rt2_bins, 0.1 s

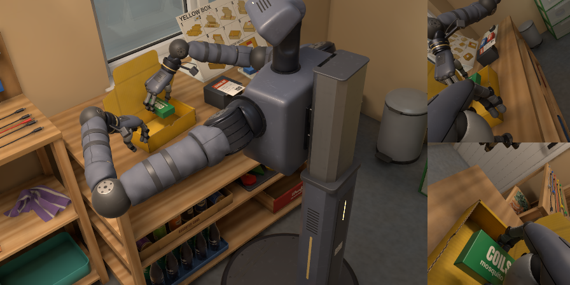R 587 18 114, 20 -2 -98, 8 100 0, 53, tips 15 14 124, 24 82 125, 7 82 125, -10 42 56, -22 42 51. L 443 242 142, 2 -16 -99, -9 98 -16, 30, tips 14 -24 125, 24 -69 125, 7 -69 126, -10 -40 66, -21 -40 60. Base. Camera -571 940 1064, 55 -57 -62, -75 -66 -6

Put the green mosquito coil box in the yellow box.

0 130 142 127 127 129 130 154 128 128 128 128 128 128 128 128 128 128 128 128 128 128 128 128 128 128 128 128 128 175 128 128 128 128 128 128 128 128 128 128 128 128 128 128 128 128 128 128
